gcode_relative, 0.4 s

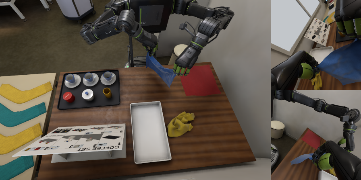R 438 -59 281, 0 8 -100, 8 99 8, 0, tips 16 43 123, 21 55 126, 4 52 124, -12 49 122, -28 51 109. L 590 66 279, 11 0 -99, -65 76 -7, 0, tips 15 -44 123, 22 -54 126, 4 -50 124, -13 -47 122, -28 -49 110. Base. Camera 936 -188 802, -44 5 -90, 9 100 1

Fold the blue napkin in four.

T1 G91 G1 X-3.4 Y2.0 Z1.6 A-0.1 B-0.2 C0.0 S0.1
T2 G91 G1 X-3.2 Y2.1 Z1.9 A-0.1 B-0.2 C0.0 S0.0
M100 (base) 17.7 -19.8 0.0
